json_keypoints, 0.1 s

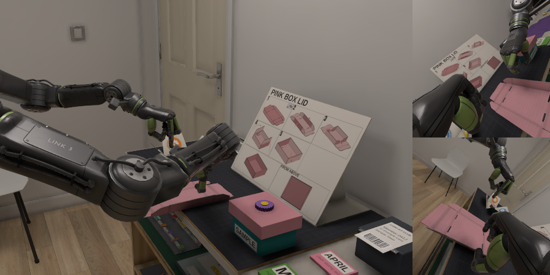R 553 -67 890, 2 22 -97, 9 97 23, 23, tips 16 21 106, 17 74 107, 6 43 74, -10 40 66, -21 39 59. L 561 111 943, 23 -27 -94, -77 54 -34, 0, tips 21 -44 80, 17 -48 124, 6 -43 75, -10 -40 66, -23 -39 59. Base. Camera 118 -986 1362, 43 84 -32, 89 -46 0
{"right": {"points": [550.7, -93.7, 1006.4, 551.3, -87.6, 884.7, 555.2, -45.9, 894.4], "thumb": [16.2, 20.6, 106.3], "index": [16.9, 73.7, 107.3], "middle": [6.3, 43.3, 74.1], "ring": [-9.8, 40.2, 65.8], "little": [-21.4, 39.0, 59.4]}, "left": {"points": [533.6, 143.0, 1055.1, 553.5, 116.2, 939.4, 568.9, 105.5, 946.3], "thumb": [20.7, -44.5, 80.1], "index": [17.2, -47.5, 124.4], "middle": [6.3, -43.4, 74.6], "ring": [-9.8, -39.8, 65.8], "little": [-22.7, -39.2, 59.4]}, "base": [0.0, 0.0, 0.000]}

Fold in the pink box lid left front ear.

{"right": {"points": [550.7, -94.1, 1006.3, 551.2, -87.7, 884.6, 555.1, -46.4, 894.2], "thumb": [20.2, 22.6, 107.3], "index": [15.9, 76.7, 109.3], "middle": [6.3, 43.4, 74.2], "ring": [-9.9, 40.2, 65.6], "little": [-21.1, 39.1, 59.5]}, "left": {"points": [533.5, 142.9, 1055.2, 553.5, 116.2, 939.5, 568.9, 105.5, 946.4], "thumb": [20.7, -44.6, 80.1], "index": [17.1, -47.5, 124.7], "middle": [6.6, -43.3, 74.8], "ring": [-9.8, -39.8, 65.7], "little": [-22.7, -39.2, 59.3]}}
